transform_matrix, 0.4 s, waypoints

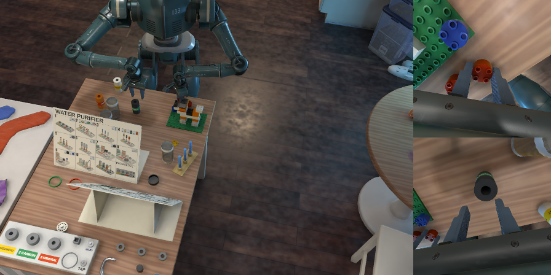R 369 -134 111, 0 0 -100, -28 -96 0, 42. L 317 79 19, 0 1 -100, -92 -39 0, 30. Base. Camera 1680 146 1567, -58 4 -81, 1 100 4
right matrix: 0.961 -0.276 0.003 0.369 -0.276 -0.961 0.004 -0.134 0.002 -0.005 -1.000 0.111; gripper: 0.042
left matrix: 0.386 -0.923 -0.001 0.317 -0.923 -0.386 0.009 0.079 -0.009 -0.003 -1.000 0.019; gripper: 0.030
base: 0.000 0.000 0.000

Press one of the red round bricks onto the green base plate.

left matrix: 0.441 -0.897 -0.002 0.316 -0.897 -0.441 0.009 0.091 -0.009 -0.002 -1.000 0.057; gripper: 0.000
